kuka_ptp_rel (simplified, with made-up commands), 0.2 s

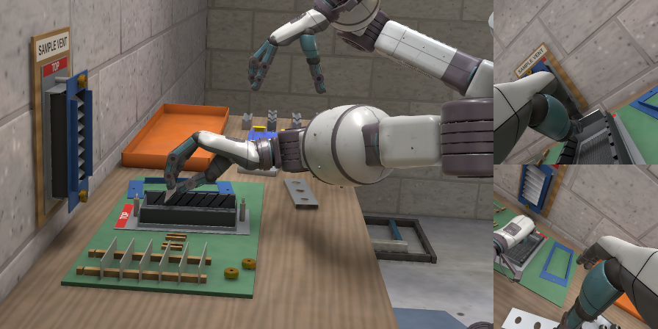R joints 146 35 -79 112 77 -96 75, 700 -17 258, 0 0 -100, 100 0 0, 119, tips 21 -14 152, 30 130 154, 6 130 155. L joints -39 131 66 111 7 -65 100, 913 204 83, 68 11 -73, -73 -3 -69, 0, tips 22 -50 153, 30 -67 155, 6 -68 154. Torso joints 270. Base. Camera 757 1595 512, 2 -96 -26, -100 -3 5

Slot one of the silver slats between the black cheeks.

L: PTP_REL {A1 -0.64, A2 0.38, A3 0.19, A4 -0.52, A5 -0.89, A6 -0.48, A7 1.15}
L: GRIP(0.1)
